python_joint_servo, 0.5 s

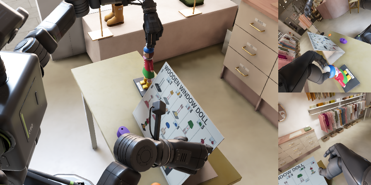R joints 86 50 -59 111 -121 65 -81, 570 -129 376, 28 70 -65, 93 -37 0, 24, tips 15 20 124, 15 74 125, 6 43 74, -10 40 66, -21 39 60. L joints 123 71 -117 64 135 -89 -83, 458 489 270, 1 0 -100, -26 96 0, 16, tips 17 -29 124, 23 -61 125, 6 -58 125, -10 -43 56, -22 -42 51. Torso joints 245. Base. Camera 424 -565 982, -1 72 -70, 100 2 1
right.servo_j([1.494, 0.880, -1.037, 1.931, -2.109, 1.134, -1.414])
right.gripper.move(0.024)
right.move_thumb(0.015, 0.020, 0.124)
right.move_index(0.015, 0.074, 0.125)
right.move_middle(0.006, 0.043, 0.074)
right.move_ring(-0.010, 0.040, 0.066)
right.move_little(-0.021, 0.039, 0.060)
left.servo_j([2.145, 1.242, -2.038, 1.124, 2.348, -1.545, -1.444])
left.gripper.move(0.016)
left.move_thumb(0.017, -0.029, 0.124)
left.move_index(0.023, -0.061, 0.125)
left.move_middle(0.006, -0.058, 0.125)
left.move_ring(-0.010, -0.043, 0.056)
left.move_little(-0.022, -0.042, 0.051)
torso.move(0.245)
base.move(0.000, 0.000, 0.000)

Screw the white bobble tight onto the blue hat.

right.move_thumb(0.015, 0.019, 0.124)
right.move_middle(0.006, 0.044, 0.074)
right.move_little(-0.021, 0.040, 0.060)
left.servo_j([2.098, 1.190, -2.020, 1.043, 2.376, -1.643, -1.587])
left.gripper.move(0.000)
left.move_thumb(0.011, -0.060, 0.111)
left.move_index(0.021, -0.043, 0.118)
left.move_middle(0.006, -0.048, 0.120)
left.move_ring(-0.011, -0.043, 0.056)
left.move_little(-0.021, -0.041, 0.051)
